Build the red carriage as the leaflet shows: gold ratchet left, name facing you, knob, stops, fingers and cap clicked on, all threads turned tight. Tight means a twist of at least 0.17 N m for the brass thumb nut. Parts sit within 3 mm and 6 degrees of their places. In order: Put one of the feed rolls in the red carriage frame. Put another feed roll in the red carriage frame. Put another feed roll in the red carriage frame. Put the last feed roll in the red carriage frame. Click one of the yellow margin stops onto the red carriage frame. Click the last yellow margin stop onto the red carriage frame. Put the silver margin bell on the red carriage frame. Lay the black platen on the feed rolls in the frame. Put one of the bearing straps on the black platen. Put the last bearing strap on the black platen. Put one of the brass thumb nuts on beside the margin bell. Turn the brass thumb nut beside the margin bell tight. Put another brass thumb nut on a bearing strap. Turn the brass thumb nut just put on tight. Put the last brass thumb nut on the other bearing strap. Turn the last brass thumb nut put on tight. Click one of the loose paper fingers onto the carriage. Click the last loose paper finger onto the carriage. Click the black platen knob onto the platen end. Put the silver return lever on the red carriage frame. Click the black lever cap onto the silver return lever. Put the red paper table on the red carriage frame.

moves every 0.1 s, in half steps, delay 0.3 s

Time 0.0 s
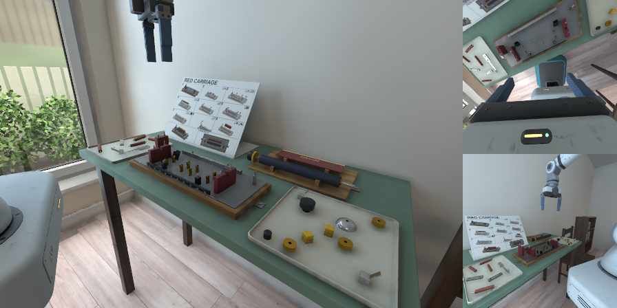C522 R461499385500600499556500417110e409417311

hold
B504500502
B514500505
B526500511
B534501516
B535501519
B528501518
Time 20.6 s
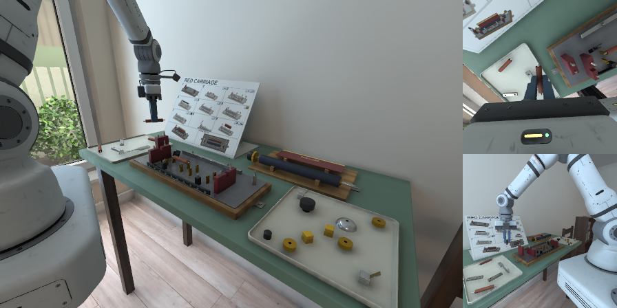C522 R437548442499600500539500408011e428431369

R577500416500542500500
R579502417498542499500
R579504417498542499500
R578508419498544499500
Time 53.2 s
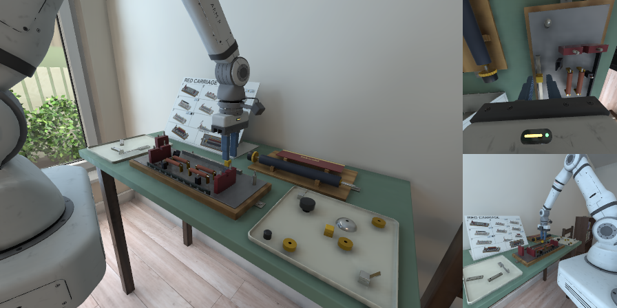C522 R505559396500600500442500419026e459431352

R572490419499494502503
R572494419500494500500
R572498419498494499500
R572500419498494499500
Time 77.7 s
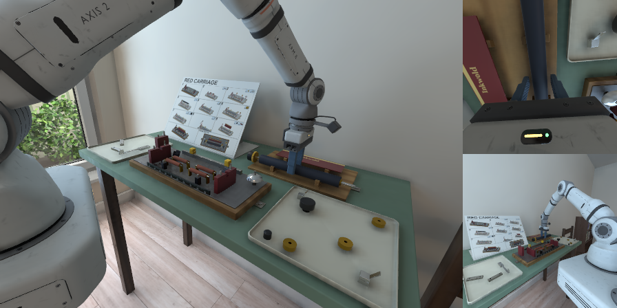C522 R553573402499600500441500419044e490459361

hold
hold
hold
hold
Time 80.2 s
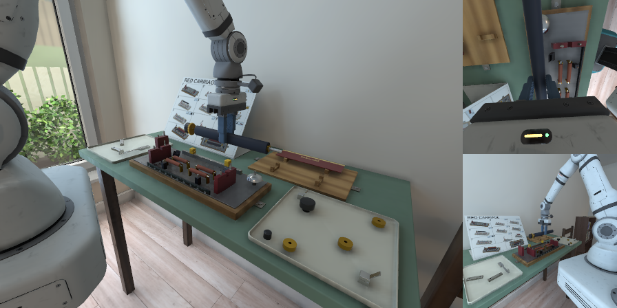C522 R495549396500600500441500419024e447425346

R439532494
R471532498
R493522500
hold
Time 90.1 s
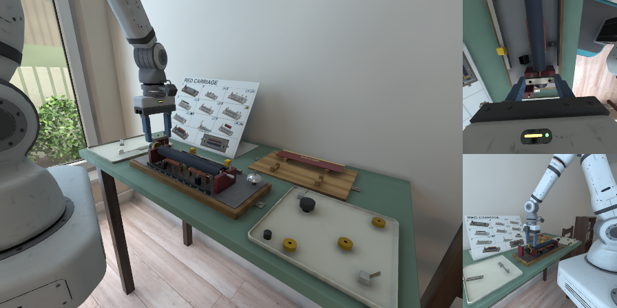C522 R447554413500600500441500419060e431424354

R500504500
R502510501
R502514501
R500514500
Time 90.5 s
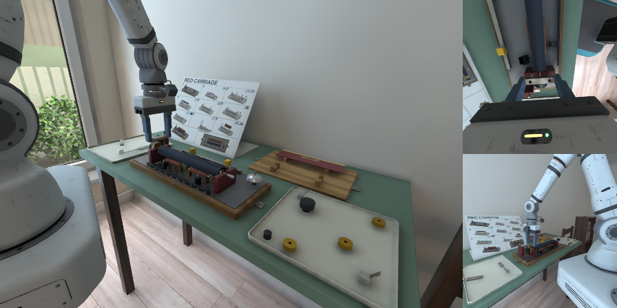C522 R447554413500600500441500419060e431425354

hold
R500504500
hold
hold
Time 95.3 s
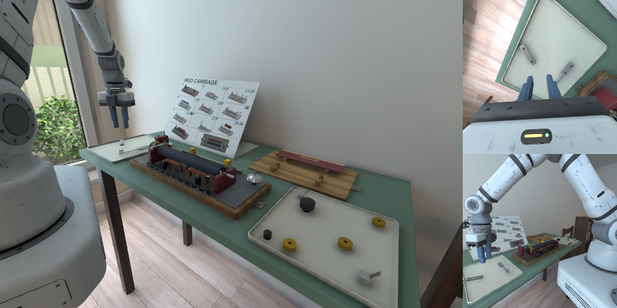C522 R397560454501600499599499511027e409443384

R499526502500476500500
R499510502500490500500
hold
hold
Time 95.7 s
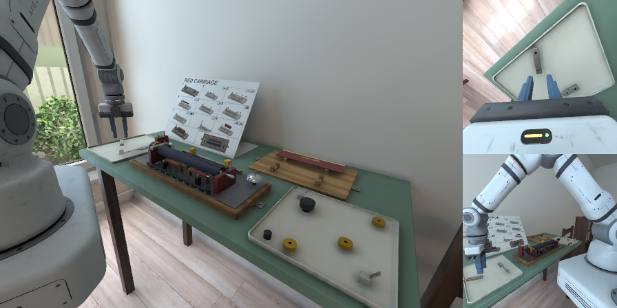C522 R395570455501600499590500543027e407448389

hold
R501512498
R500526497
R500532497
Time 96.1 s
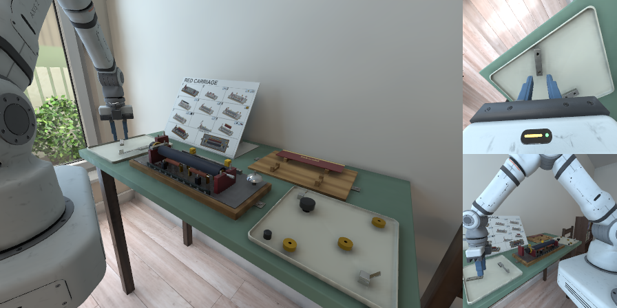C522 R394571456501600499590500545027e407448389

R500528500
R500516500
hold
hold
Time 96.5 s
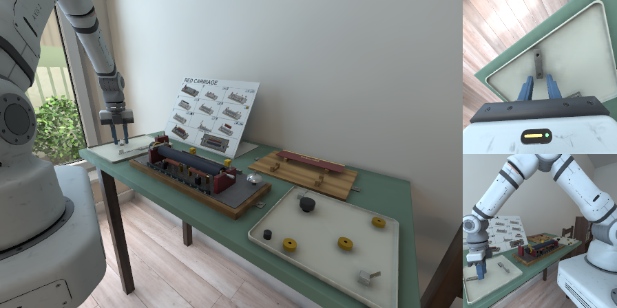C522 R394577455501600499590500544027e407451391

R500498500500498500473
hold
hold
hold
hold
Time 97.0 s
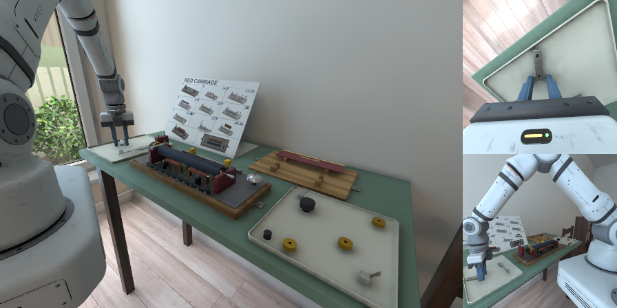C522 R394577455501600499589500545020e407451392

hold
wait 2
R500482500500502500500
R502460497500504500500
R513434490500512500500
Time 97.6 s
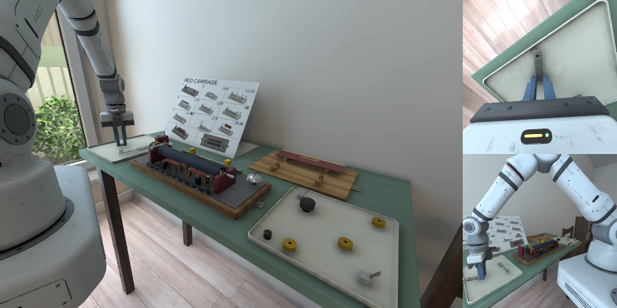C522 R394577455501600499589500545013e407451392

R524422478500518500500
R544422463500522500500
R560430448500522500500
R573444438499524502500
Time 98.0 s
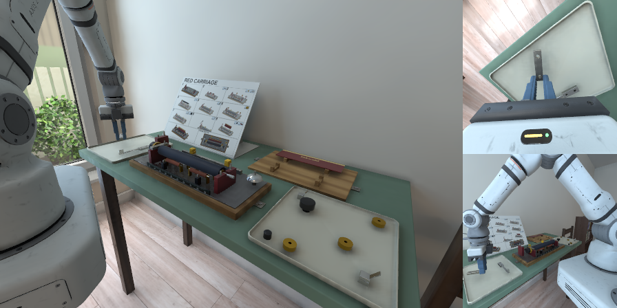C522 R397566454501600499592500539013e409444386

R578458434497524500500
R581470431498524499500
R583478428498524499500
R585482426500524500500
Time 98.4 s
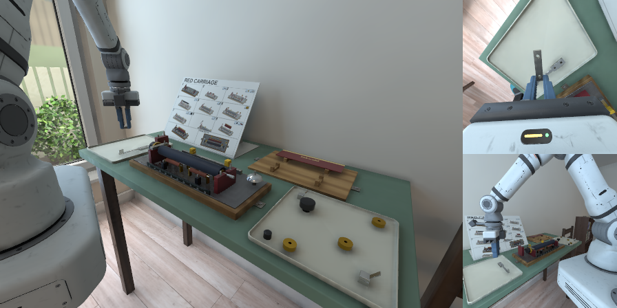C522 R412553440500600499598501521013e416433373

R585488426500524500500
R585492429500524497500
R585494429498524499500
R585496429498524499500
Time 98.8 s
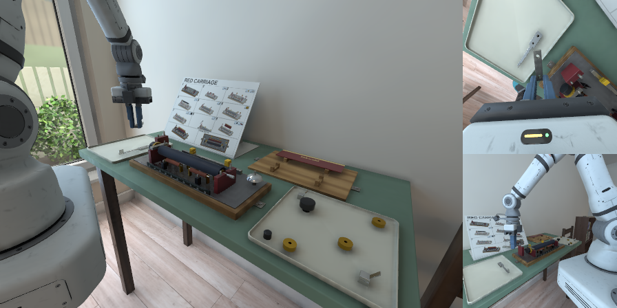C522 R427550427499600499600501507013e423427360

R586498427500524500500
R585498426498524499500
R585498426498524499500
R585500429500524497500
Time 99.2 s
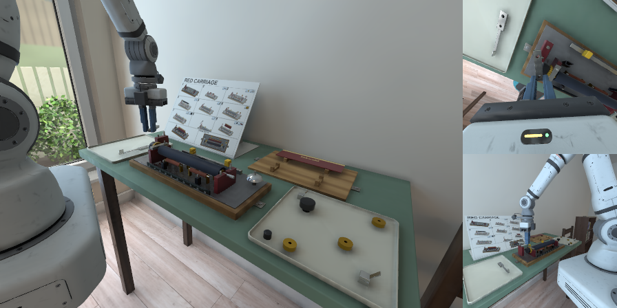C522 R444549413499600499599501490013e429423350

R586500427501524498500
R586500427500524500500
R586500427498524499500
R588502429498522499500
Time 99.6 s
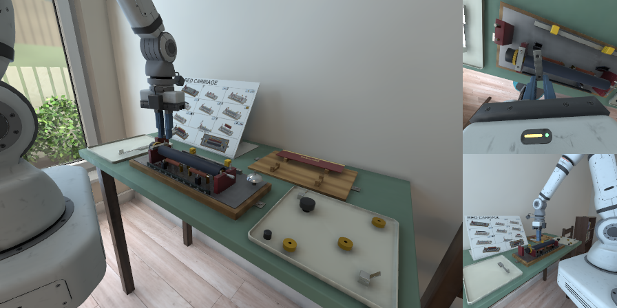C522 R460549398499600499596501473013e433421342

R586502430498522499500
R586504427498524499500
R585506429498524499500
R581508434500522497500
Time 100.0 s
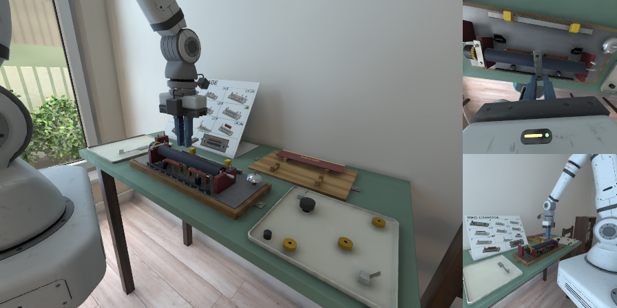C522 R477550383498600499591501458013e437421337

R572510442500520497500
R550516461498514499500
R529520479498508499500
R510516493
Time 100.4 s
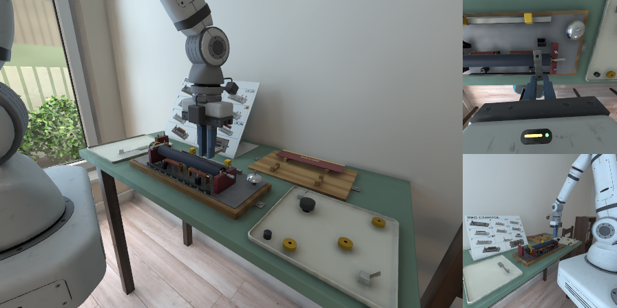C522 R494551369499600500582501443013e444421334

hold
hold
hold
hold
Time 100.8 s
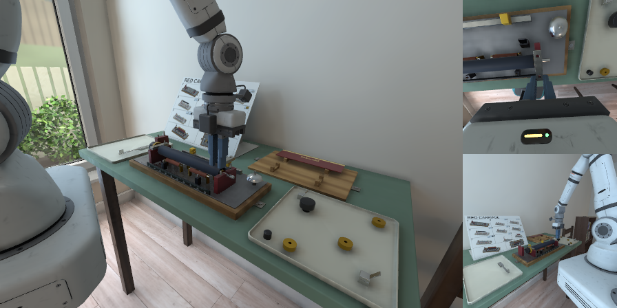C522 R496554367499600499581500441013e447423335

R502504501
R502510501
R502510501
hold
R500504500
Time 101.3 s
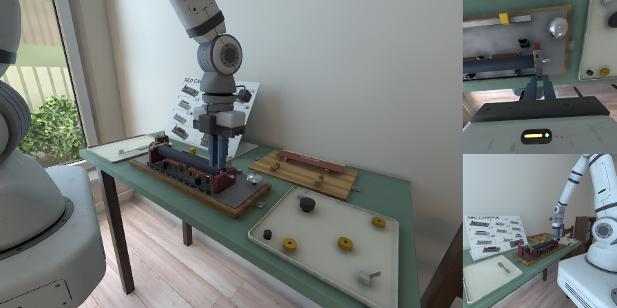C522 R496555367499600499581500441013e448423336

R500508500
R500508500
hold
R500500500
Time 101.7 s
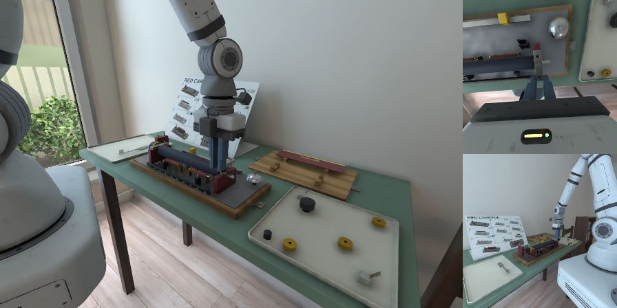C522 R497556367499600499581500441013e449423337

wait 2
R500504500
R500510500
R500514500
R501512498
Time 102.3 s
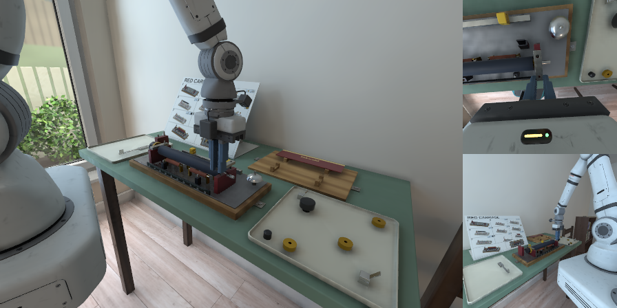C522 R497557367499600499581500441013e450424337

R501510498
R501508498
R500506500
R500502500500498500500
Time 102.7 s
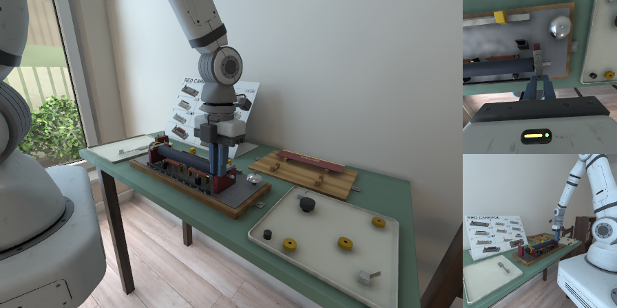C522 R497560367499600499581500441013e452425338

hold
hold
R500500500500500500511
hold
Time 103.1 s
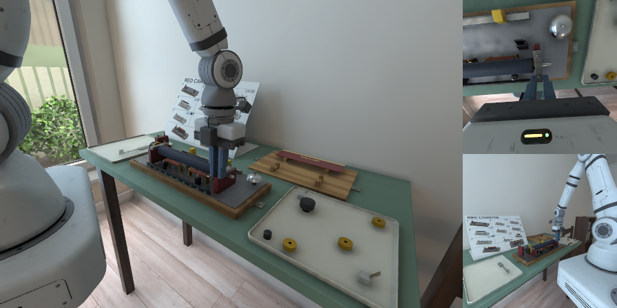C522 R497561367499600499581500442013e453425339

hold
hold
hold
hold
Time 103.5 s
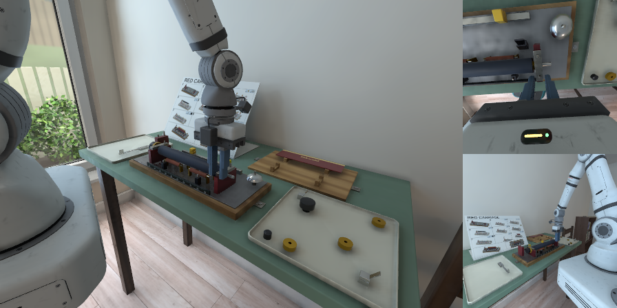C522 R497561367499600499581500442024e453425339

R501482498500498500500
R505468494500492500500
R519464479500476500503
R536474460500456500506
R553486445500442500500
R562494436500434500506
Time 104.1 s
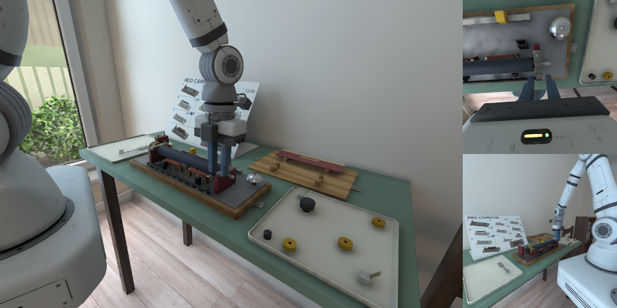C522 R497557366499600499583500445024e450423336

R564500433500432500500
R565500432500430500503
R564502430500428500500
R565506432498428499500
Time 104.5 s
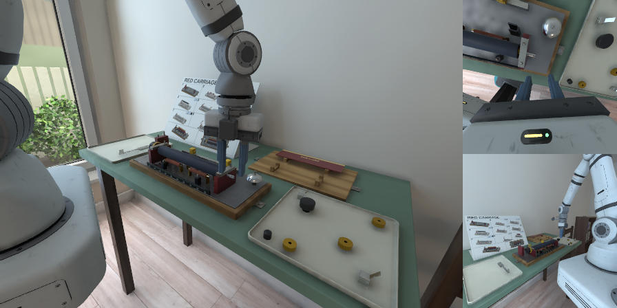C522 R508554355499600499598501482034e454424331

R565516432498428499500
R564526433498426499500
R556544440500426500500
R545558451500430500500
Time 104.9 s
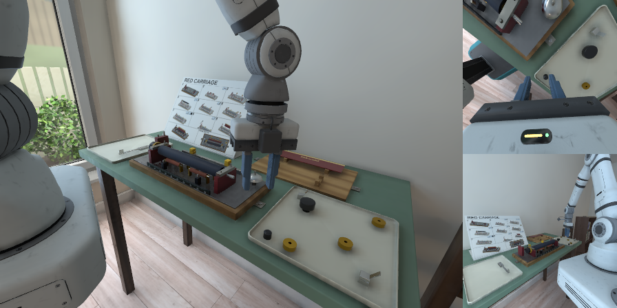C522 R521555341499600499595501531037e462427327

R528558471498444499500
R513546487498460499500
R502524497500478497500
hold
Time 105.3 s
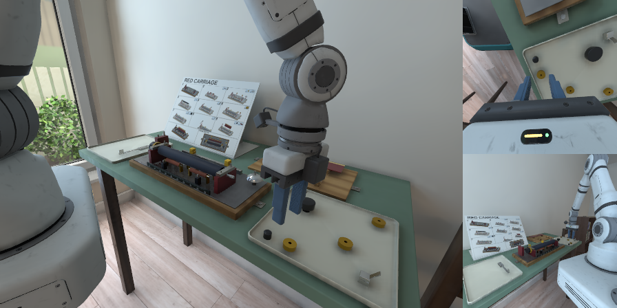C522 R531564330499600500569501572037e475433324

R500500500
hold
hold
R500512500
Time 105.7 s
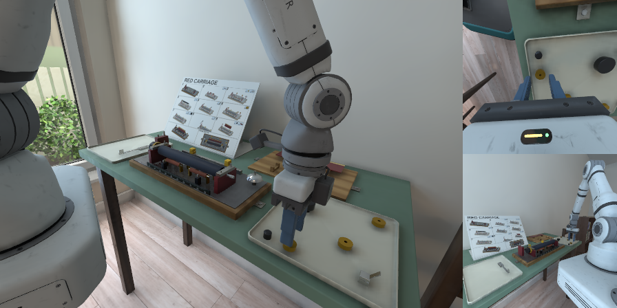C522 R532569329500600499559500581037e477435324

R499524502
R500532503
R502528501
R500516500
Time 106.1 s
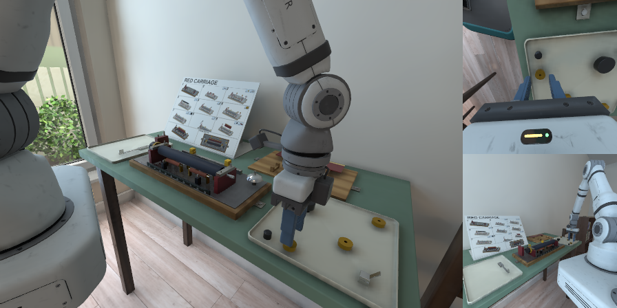C522 R532570329500600499559500581037e478436324

hold
hold
R500500500499500502463
hold
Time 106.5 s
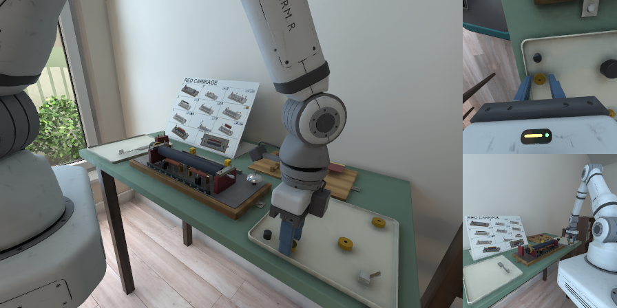C522 R532575330500600499559501581037e481438324

hold
hold
hold
hold
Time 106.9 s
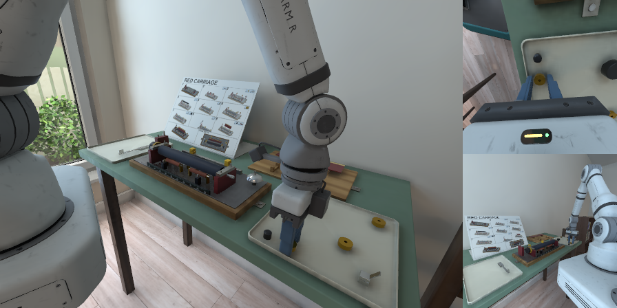C522 R532575330499600499559501581023e481438324

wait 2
R500484500501498498500
R499464502501494498500
R497440508500484500500
R494426521499474502500
R489424544499466502500
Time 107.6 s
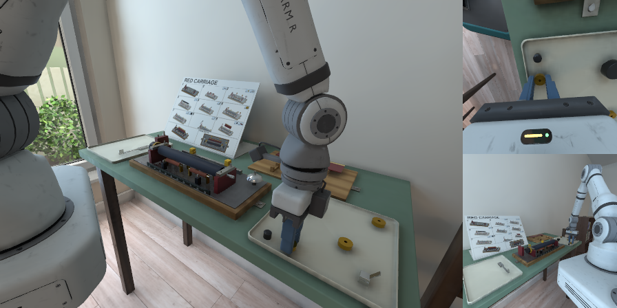C522 R532573330500600499558501581022e479436324

R483432568500464500500
R478450584502462501500
R478468594502462501500
R474486599502462501500
